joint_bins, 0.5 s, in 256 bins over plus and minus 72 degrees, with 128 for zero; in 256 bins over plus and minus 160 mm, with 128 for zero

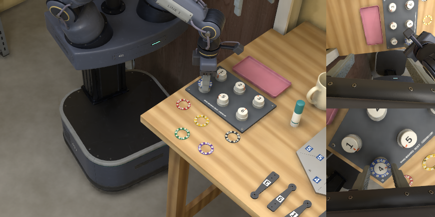R joints -34 52 -1 78 -18 62 -15, 488 54 43, 0 0 -100, 84 -54 1, 44. L joints -16 23 -2 66 -19 96 14, 490 201 283, 0 0 -100, 0 -100 0, 110. Torso joints 418. Camera 1430 -694 1232, -57 36 -74, 51 86 2

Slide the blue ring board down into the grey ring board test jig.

128 128 128 128 129 128 130 80 128 128 128 128 128 128 128 255 128
